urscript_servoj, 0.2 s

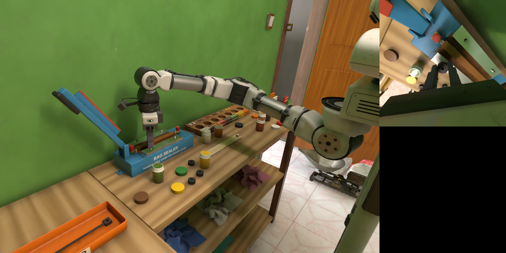R joints 9 97 -79 82 95 -102 -161, 727 304 98, 1 -2 -100, 83 -56 2, 24. Torso joints 511. Base. Camera 149 743 495, 61 -67 -42, -73 -68 4
servoj([0.1586, 1.6986, -1.3801, 1.4355, 1.6604, -1.7885, -2.8171])
rq_move(199)
set_torso([0.511])
set_base([0.000, 0.000, 0.0000])

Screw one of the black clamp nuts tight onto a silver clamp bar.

servoj([0.1631, 1.6940, -1.3815, 1.4426, 1.6576, -1.7859, -2.8152])
rq_move(222)
